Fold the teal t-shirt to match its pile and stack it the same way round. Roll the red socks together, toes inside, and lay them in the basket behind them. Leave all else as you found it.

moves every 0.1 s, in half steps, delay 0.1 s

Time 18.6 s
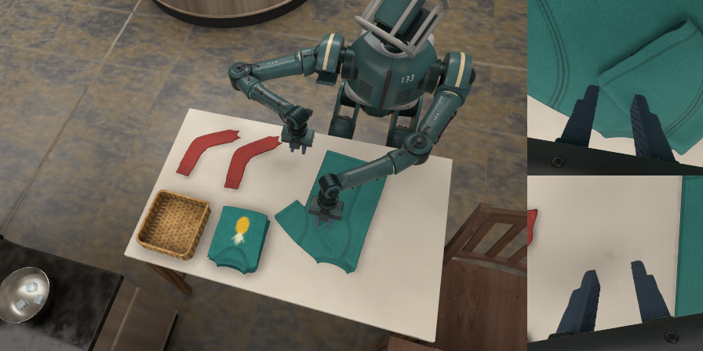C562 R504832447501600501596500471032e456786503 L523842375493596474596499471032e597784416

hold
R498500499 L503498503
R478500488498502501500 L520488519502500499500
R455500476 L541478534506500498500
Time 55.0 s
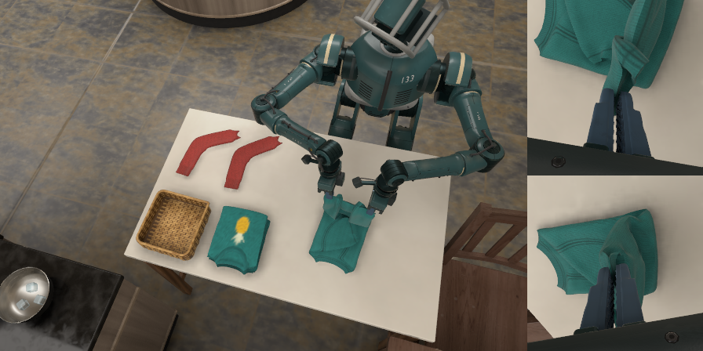C562 R528816389505598481538516591005e479778456 L559816375482597486538520591005e641775402

R478530446 L480530446
R478534448500502500500 L480534447
R479536450 L479536452
R482538453 L480538454497500503500
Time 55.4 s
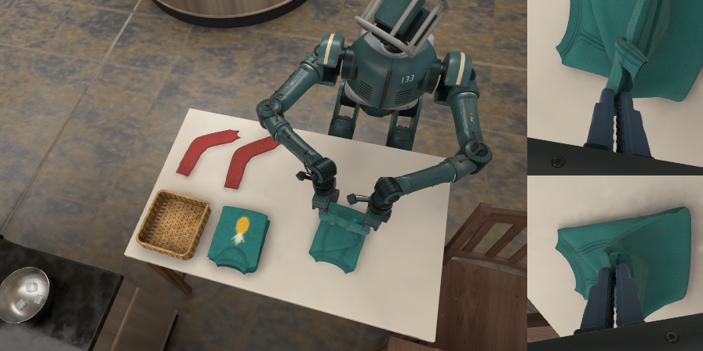C562 R523822378505598480538517591005e483780453 L555822363481597484537522590005e633778402

R483540457 L483540457
R484542459 L484542459
R485542465500500500500 L485544465
R487542469 L487542469
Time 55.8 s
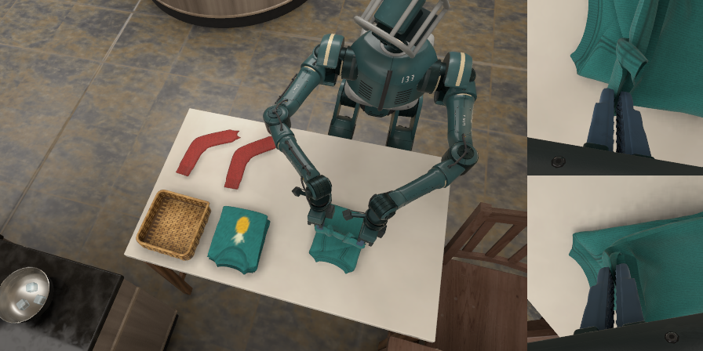C562 R519830368505598480538517591005e488783448 L551831354480596483537523590005e625782403

R488538472500500500500 L490540474
R491538478502500499500 L491536478
R492534481 L492532481500500500500
R494528485504500499500 L494530485501500498500
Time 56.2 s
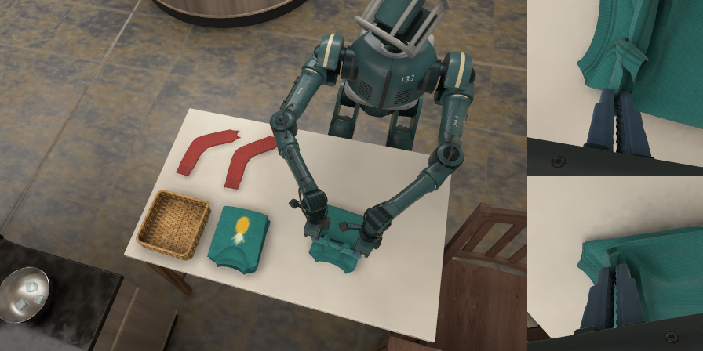C562 R517839363505598482538515591005e494787445 L548839348480596483537524590005e617786406

R495524489 L495524489
R498518492 L496518493
R499510496 L499510496500500500500
hold
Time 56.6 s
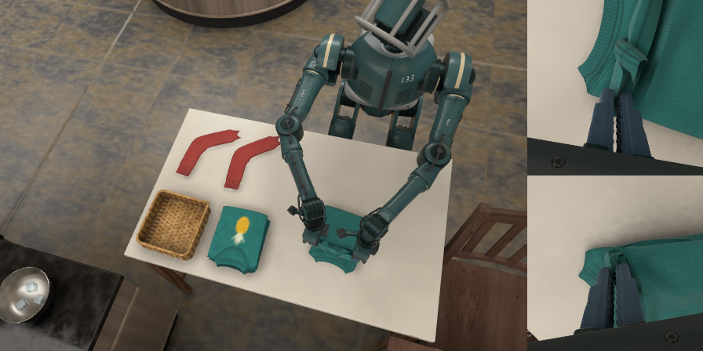C562 R516844360506598483538513591005e498789443 L547845346481597484537523590005e610788409

L500502500
hold
hold
hold
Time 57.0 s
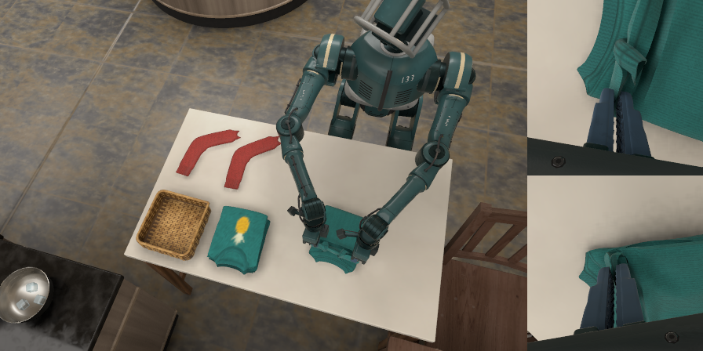C562 R516845360506598483538513591005e498789443 L547845346481597484538522590005e609788409

R501500502500500500540 L501498502500500500540
R501498504500500500540 L501496504500500500540
R502498506500500500540 L504494505500500500540
R502498506500500500534 L504496505500500500535
R504498505 L502496506
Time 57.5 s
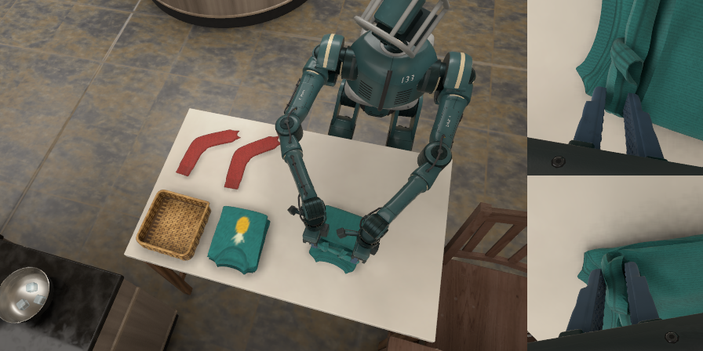C562 R516844361506598483538513591025e497789443 L547844346481597484538522590023e611788408

R504498505 L502496506
hold
hold
hold
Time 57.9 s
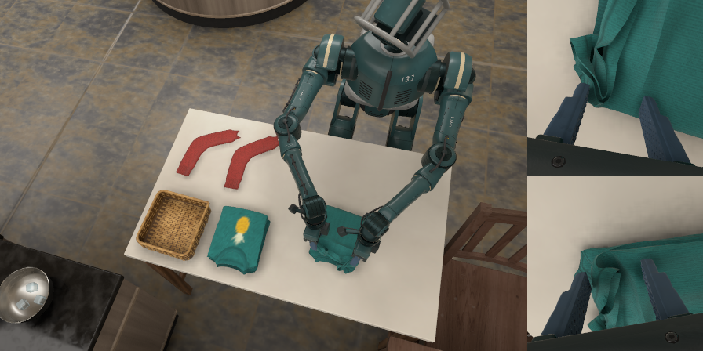C562 R516844362505598483538514591050e496789444 L548844347481597484537523590049e614788407

hold
hold
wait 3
R503502489495500497500 L494498495494500502500
R504502478489498497500 L486498489489500505500
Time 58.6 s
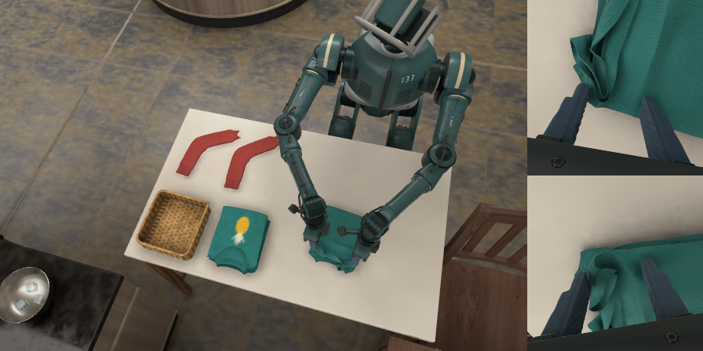C562 R516844361506598483538514591050e496789444 L548844347480597484537523590049e614788407

R498500471487498500500 L486498481487500506500
R491498471486500502500e501492498 L488500474487500506500
R490498472485500505500e498494501 L490498472485500506500
R488498474485500506500 L490498472485500506500
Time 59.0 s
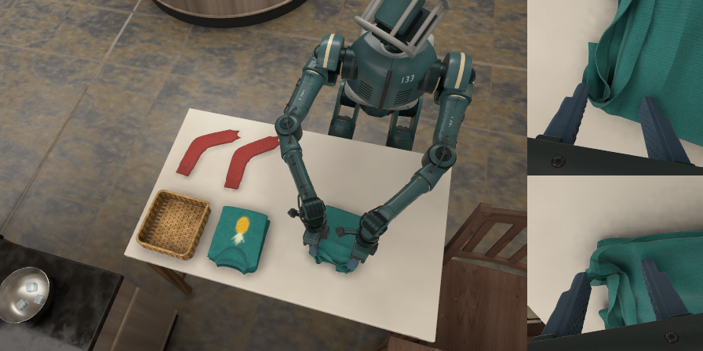C562 R516844356506596474538522590050e497789444 L545843343476594475536533587049e614788407

R490498474483500507500 L490498472483500507500
R490498472483500507500 L488500472483500507500
R488498472483500507500 L488498472481500508500
R488496472481500508500 L488496474481500508500
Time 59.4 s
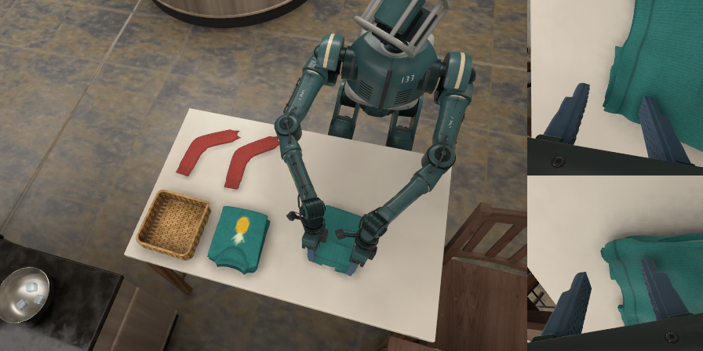C562 R513844350501593463536535587050e497790444 L542843337472589464534545583049e614789407

R488496474481500508500 L490496474483500507500
R490496474483500507500 L490496474483500507500
R490496474483500507500 L490496474483500505500
R491492476485500506500 L491492478485500505500
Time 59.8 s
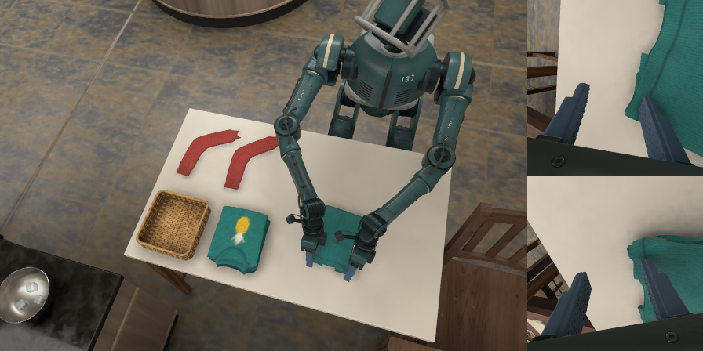C562 R511843343495586450533549581050e496791444 L540842331467581452532558575049e614790407

R494482487488500503500 L494482487489500505500
R499468498492500502500 L499470498493500504500
R505452515 L508452512
R513442531 L511440530
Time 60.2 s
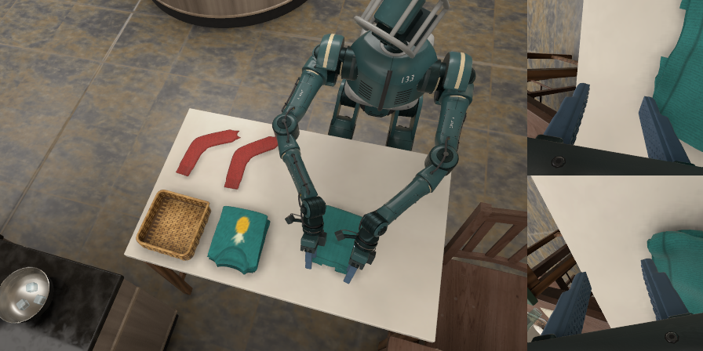C562 R511837343494583445532554578050e493789446 L540836330465577447530563572049e618788406

R519436549502500499500e459462523 L519436549
R523440556504500499500 L523440556504500499500
R516462539 L518462539
R506488515
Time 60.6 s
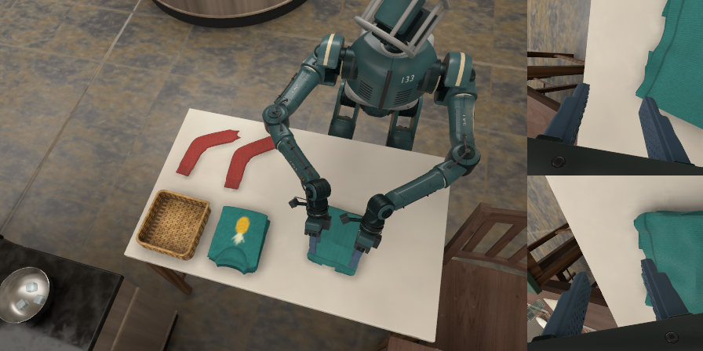C562 R514825352494583445532554578050e487783449 L543825339465578448530562572049e628782403

L498502501
hold
hold
hold
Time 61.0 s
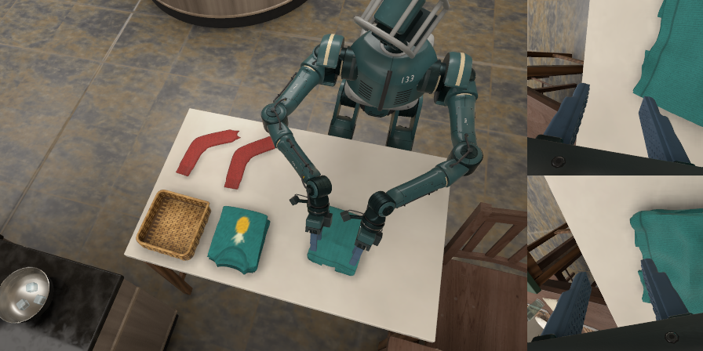C562 R514825353494584446533553578050e486782450 L544824340465578448530562573049e630781402

R516506518508502500493 L534494515503506491500
R530510537514502498500 L567488530507510481500
R539510547516502497494 L586484535508512479500
R536510546516502497500 L582488538510512478500
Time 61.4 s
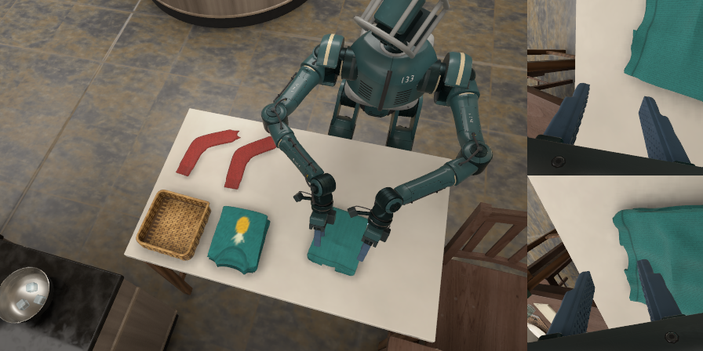C562 R520826359494588452534546582042e486782450 L555822345471583453540556573049e639777402

R536512546516502497500 L582488538510512478500
R538512545516502497500 L584486538510512478500
R538512545516502499500 L586486535510512478500
R536510546516502499500e505494494 L584486536510512476500
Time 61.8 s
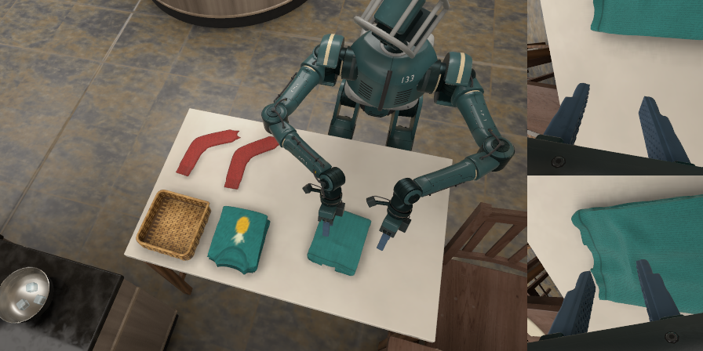C562 R526828367495592461536538585042e486782450 L570820351479589460553545572049e650774402

R537510547516500497500e505494494 L584486538510514476500
R536510544516502497500 L582486538510514478500
R531516533514502498500 L573490543514516483500
R525518522511500501500 L563494550517520487500
